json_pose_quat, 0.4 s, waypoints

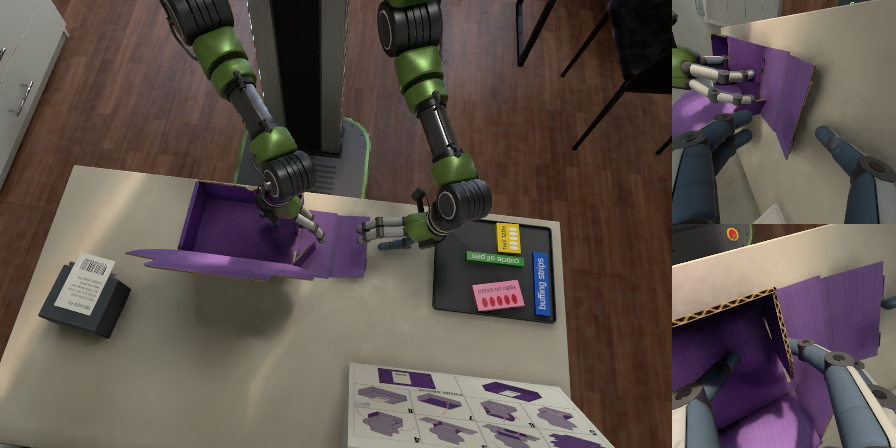R 478 84 37, 7 31 -95, 21 93 32, 72, tips 0 -58 145, 12 4 145, -12 58 147. L 491 251 54, 12 -81 -57, -9 57 -82, 69, tips 0 44 146, 12 -42 147, -12 -42 146. Base. Camera 879 193 1034, -39 -3 -92, -12 99 2
{"right": {"position": [0.478, 0.084, 0.037], "rotation": [0.018, 0.108, 0.981, 0.159], "gripper": 0.072, "thumb": [0.000, -0.058, 0.145], "index": [0.012, 0.004, 0.145], "middle": [-0.012, 0.058, 0.147]}, "left": {"position": [0.491, 0.251, 0.054], "rotation": [0.033, -0.070, 0.884, -0.461], "gripper": 0.069, "thumb": [0.000, 0.044, 0.146], "index": [0.012, -0.042, 0.147], "middle": [-0.012, -0.042, 0.146]}, "base": [0.000, 0.000, 0.000]}

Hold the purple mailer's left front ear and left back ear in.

{"right": {"position": [0.486, 0.081, 0.030], "rotation": [0.033, 0.191, 0.966, 0.172], "gripper": 0.078, "thumb": [0.000, -0.059, 0.146], "index": [0.012, 0.011, 0.147]}, "left": {"position": [0.491, 0.251, 0.053], "thumb": [0.000, 0.043, 0.146], "index": [0.012, -0.043, 0.146], "middle": [-0.012, -0.043, 0.146]}}
